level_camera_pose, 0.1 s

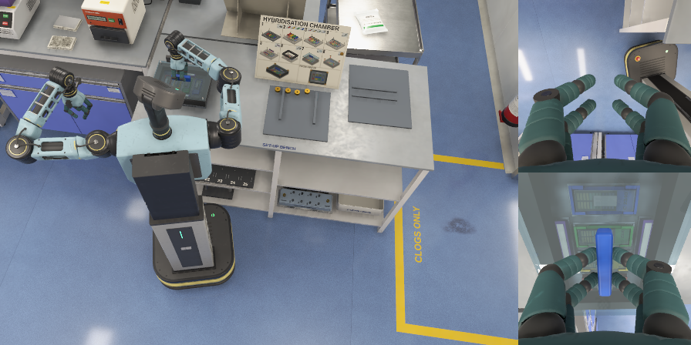R -325 1572 1378, -1 100 -2, -14 -2 -99, 11, tips 19 -14 130, 19 14 130, -19 14 130, -19 -14 130. L -711 1500 1105, 0 100 0, 99 0 -14, 21, tips 19 19 131, 19 -19 131, -19 -19 131, -19 18 131. Base. Camera 1660, 2 88 48, 100 -3 0
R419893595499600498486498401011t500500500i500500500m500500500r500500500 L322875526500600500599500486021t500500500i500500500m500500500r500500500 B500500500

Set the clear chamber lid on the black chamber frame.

R419894594499600498486498401000t500521489i500467479m500465477r500533479 Li500500501
